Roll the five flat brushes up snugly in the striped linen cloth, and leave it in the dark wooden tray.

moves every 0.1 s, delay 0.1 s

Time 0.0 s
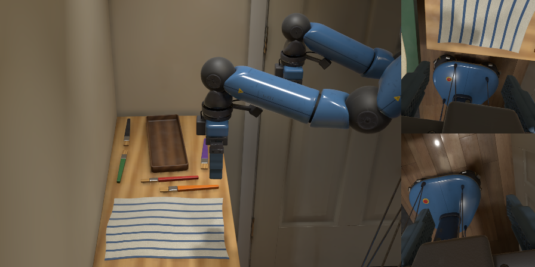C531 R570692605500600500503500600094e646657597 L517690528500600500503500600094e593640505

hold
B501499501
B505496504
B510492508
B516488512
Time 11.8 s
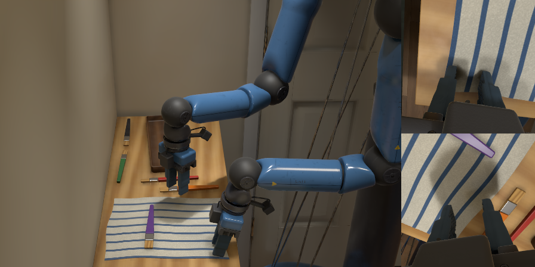C531 R496730560499600500440500580037e560679608 L519744514476597499498500600030e613682518

R522499530500533499500
R523499530500532499500
R521499528500530500500
R513500517500518500500
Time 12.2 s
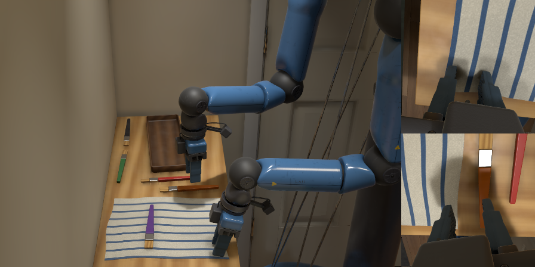C531 R506729574499600500486500599037e572682617 L519744514476597499498500600030e613682518

hold
hold
hold
hold
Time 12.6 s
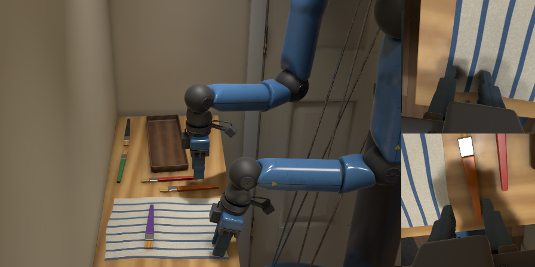C531 R507729575500600500490500600037e573682618 L519744514476597500498500600030e613682518

hold
R488517504500500500495
R479533506
R484532504
R494525502
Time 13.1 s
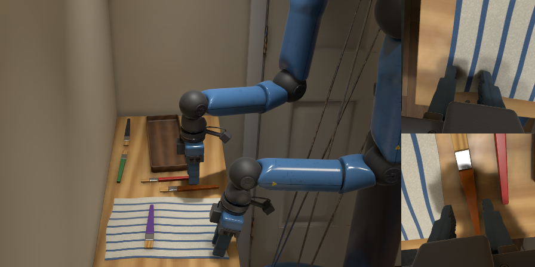C531 R501738576500600500490500600034e570682617 L519744514475597499498500600030e613682518

R499515501
R501507500
hold
R500501500
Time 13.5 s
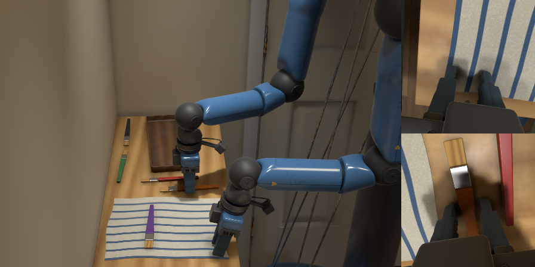C531 R501744577500600500490500600032e570682617 L519744514475597499498500600030e613682518

R499500500500500500468
hold
hold
hold
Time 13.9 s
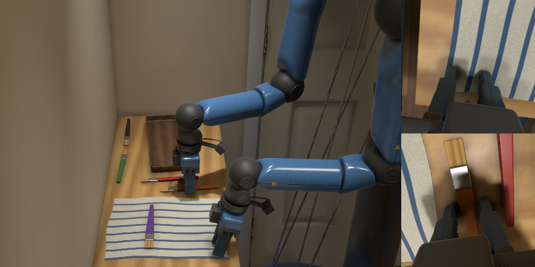C531 R501744577500600500490500600026e570682617 L519744514475597499498500600030e613682518

hold
hold
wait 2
R500480499500499500500
R499462496500496500500
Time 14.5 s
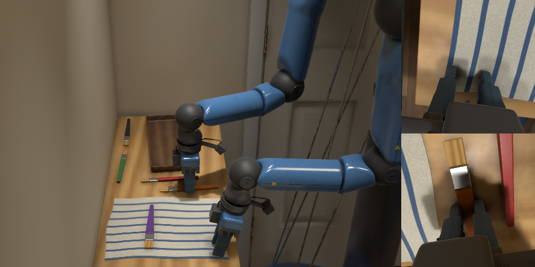C531 R501743577500600500490500599017e570682617 L519744514475597499498500600030e613682518

R495467485500485500500
R490481474501473500500
R487492468501468500500
R487498467500467499500
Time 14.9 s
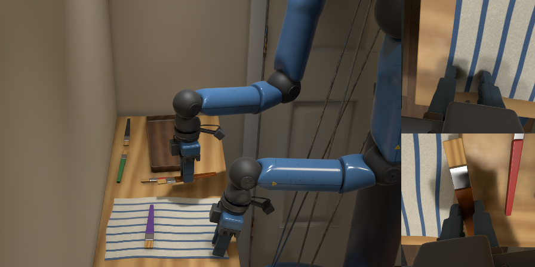C531 R498731569499600500462500592017e563680611 L519744514475597499498500600030e613682518

R488499467499466500500
R488499468499466500500
R488500468500467500500
R488500468500467500500
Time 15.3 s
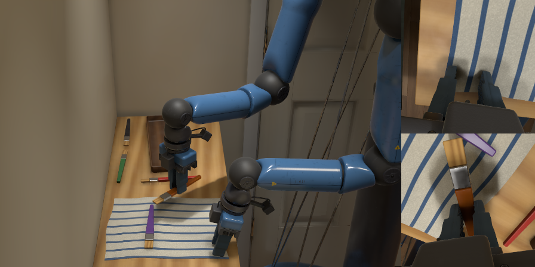C531 R492731554500600500421500561017e554676602 L519744514475597499498500600030e613682518

R488499468500466501500
R488501468500467501500
R489512472500471500500
R492522477499477500500
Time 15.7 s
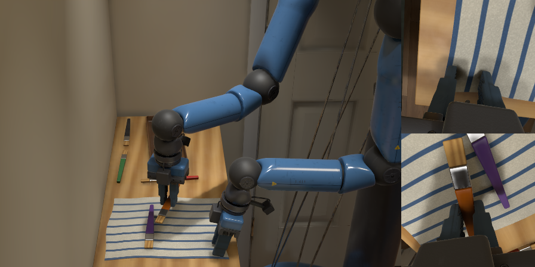C531 R487732540500600500401500515017e545670592 L519744514475597499498500600030e613682518

R495526487499487500500
R498523496
R500515500
R500507501500500501510
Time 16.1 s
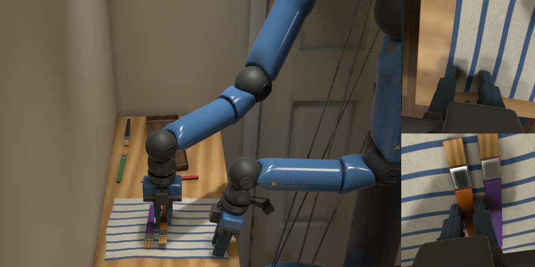C531 R485742535500600500400500498017e542667588 L519744514476597500498500600030e613682518

R500503500500500500506
hold
hold
hold
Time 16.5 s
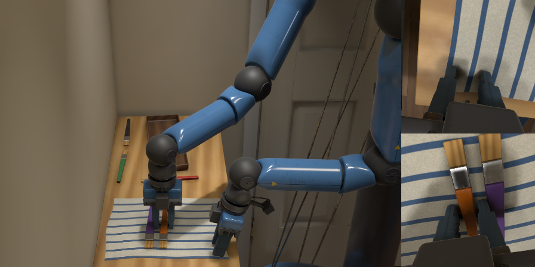C531 R485743535500600500400500498026e542667588 L519744514475597499498500600030e613682518

hold
hold
hold
R500481501500500500508
R498463505
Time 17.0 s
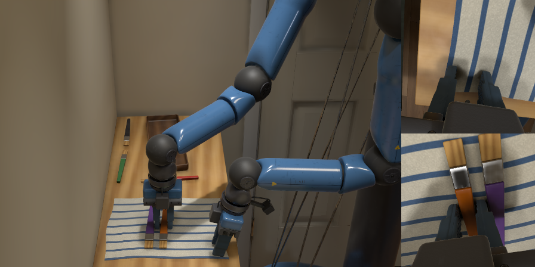C531 R485740535500600500400500498023e543667589 L519744514476597500498500600030e613682518

R493468524
R488483544500499501500
R484493555
R482497559
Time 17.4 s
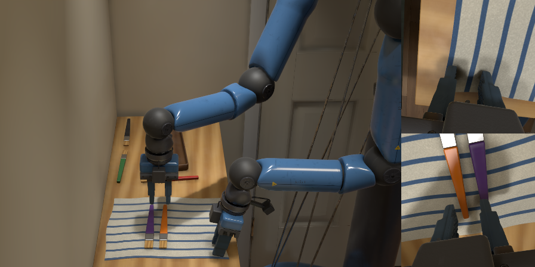C531 R480731552499600499400499497031e546672599 L519744514475597500498500600030e613682518

R482499560
R482500559501500501500
R482500559
R483500559501499501500
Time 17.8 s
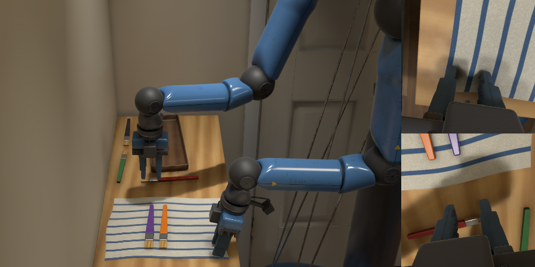C531 R473730579498600499400498497031e547675609 L519744514475597500498500600030e613682518

R482499559
R482499559500500501500
R482499559500500501500
R483500559
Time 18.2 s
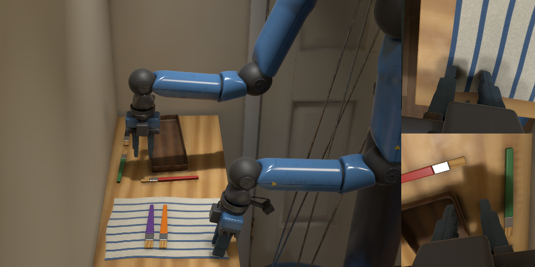C531 R465730605497600499400497496031e546676617 L519744514475597500498500600030e613682518

R482500559501499501500
R482499559
R482499559501500501500
R482499559501500501500
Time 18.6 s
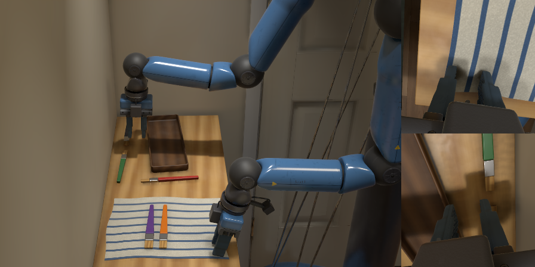C531 R457730632496600499400496495031e539673626 L519744514475597500498500600030e613682518

R482499559
R484499555500500501500
R490499533
R497499510
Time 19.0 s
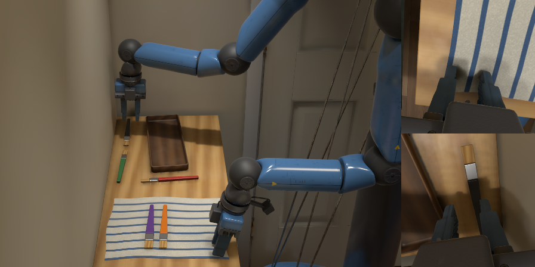C531 R451730654495600499400495495031e532668635 L519744514476597499498500600030e613682518

hold
hold
hold
hold
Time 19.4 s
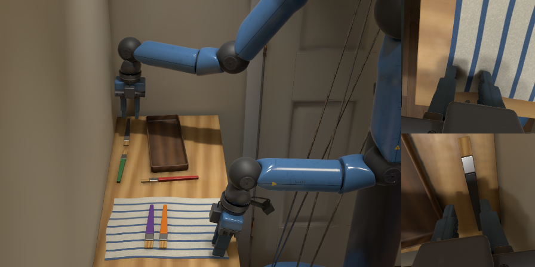C531 R451729654495600499400495495031e532668635 L519744514475597500498500600030e613682518

hold
R499500499
hold
R500500499
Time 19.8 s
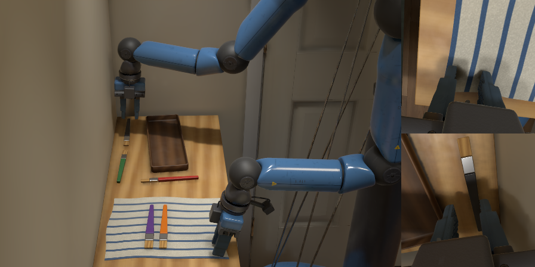C531 R451729653495600499400495495031e532668635 L519744514475597500498500600030e613682518

hold
hold
R495518499500499500494
R490535499
R492533499
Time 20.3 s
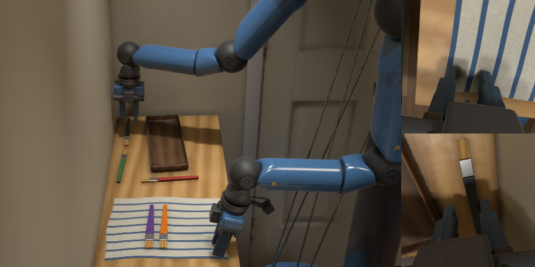C531 R449737653495600499400495494031e529666635 L519744514475597500498500600030e613682518

R497522500
R500513500
R500506500
hold
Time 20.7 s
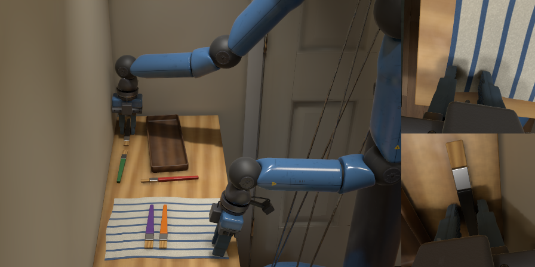C531 R448744653495600499400495494025e526664636 L519744514475597500498500600030e613682518

hold
R500500500500500500475
hold
hold
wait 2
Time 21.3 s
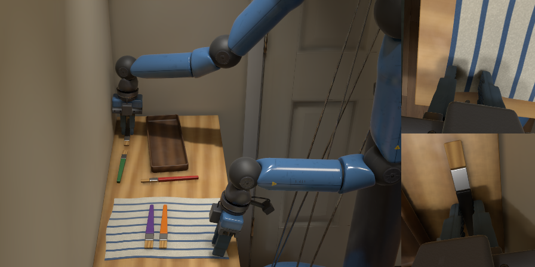C531 R448744653495600499400495494015e526664636 L519744514475597500498500600030e613682518

hold
R500479499
R501461494
R506467475
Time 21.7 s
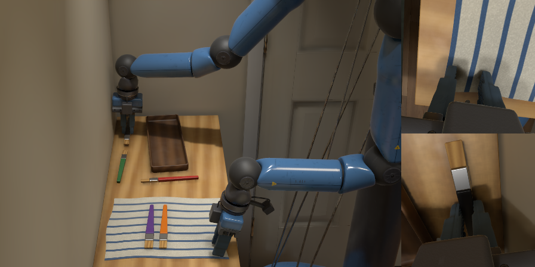C531 R448738653494600499400494494015e529666635 L519744514476597499498500600030e613682518

R511482454
R514493443501501499500
R515498440
R515500439499500499500
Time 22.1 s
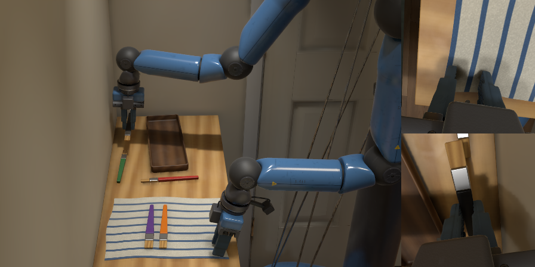C531 R453731633495600501400495495015e537671625 L519744514475597500498500600030e613682518

R515500438499500498500
R515500439
R514500439499501499500
R514500439499501499500
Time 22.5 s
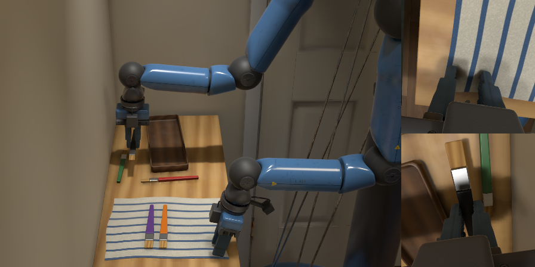C531 R460731605497600500400497496015e541673616 L519744514475597499498500600030e613682518

R515500439
R515500440500500499500
R514500440500501499500
R514499439
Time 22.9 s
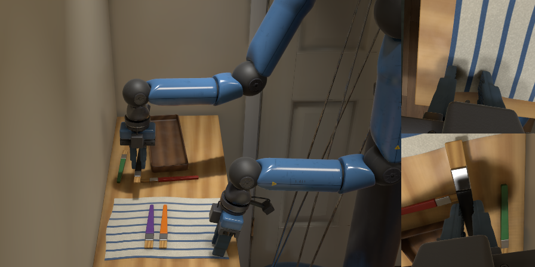C531 R466731578498600501400498497015e541672606 L519744514475597499498500600030e613682518

R514499439499500499500
R514500440499500499500
R514501441499501499500
R513507445
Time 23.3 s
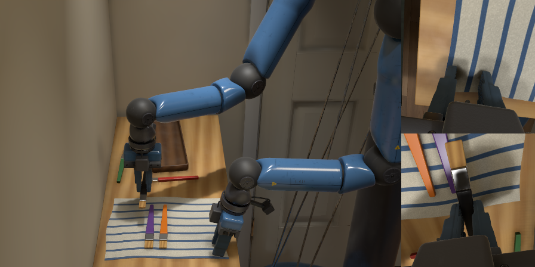C531 R472731551499600500400499497015e539667594 L519744514475597499498500600030e613682518

R511515454500500499500
R507521473
R502522491
R499516500
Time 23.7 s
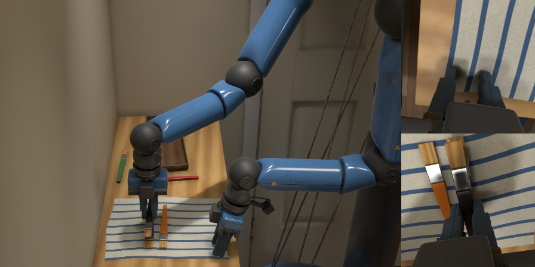C531 R476738535500600501400500498015e535661585 L519744514475597500498500600030e613682518

R499508501499500500510
R499503501500500500506
hold
R500499500
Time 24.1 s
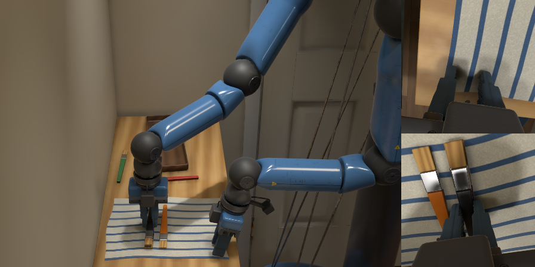C531 R476742535500600500400500498023e534660584 L519744514475597499498500600030e613682518

hold
hold
hold
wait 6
R499482503500500500509
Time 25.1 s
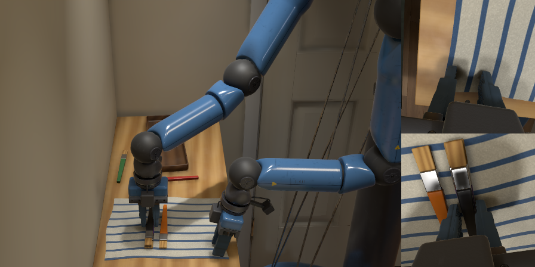C531 R476741535500600500400500498021e535661584 L519744514475597500498500600030e613682518

R497466508
R492473526499501501500
R487487544500501502500
R484496553500500503500
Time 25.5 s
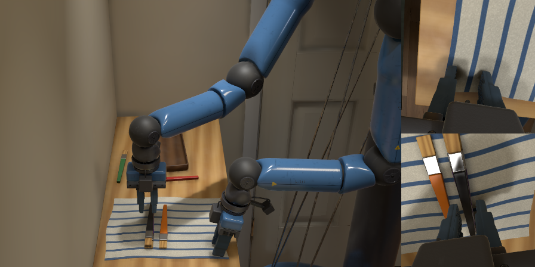C531 R474731543499600499400499499030e539667593 L519744514475597500498500600030e613682518

R482499555500500503500
R483500556500501502500
R483499555500501502500
R483499554501500503500
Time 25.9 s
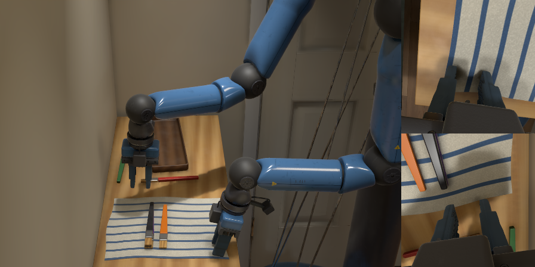C531 R466730568495600499400495499030e541672605 L519744514475597500498500600030e613682518

R483499554501500503500
R483500555500501503500
R482499555500501503500
R483499554
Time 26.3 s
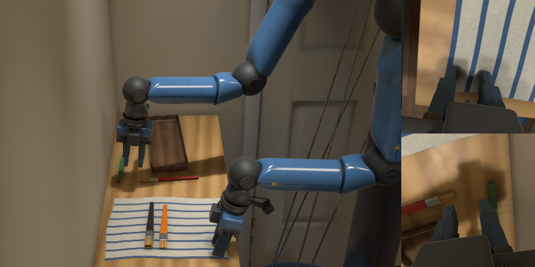C531 R459730592490600499400490500030e542674614 L519744514475597500498500600030e613682518

R484499550501501502500
R490500530
R497500509500500501500
hold
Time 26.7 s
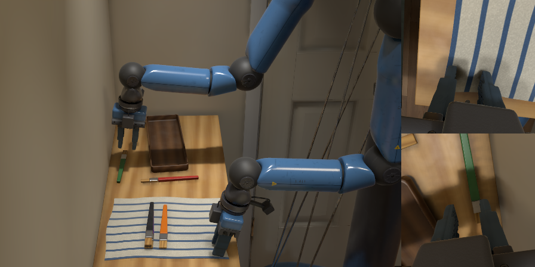C531 R454730609488599499401488501030e540673618 L519744514475597499498500600030e613682518

hold
hold
hold
R493516489500500500494
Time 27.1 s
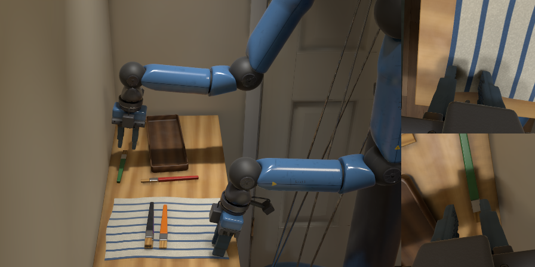C531 R454730609488599499401488501030e540673618 L519744514475597500498500600030e613682518

R487531480
R490531485
R496525495
R499516499
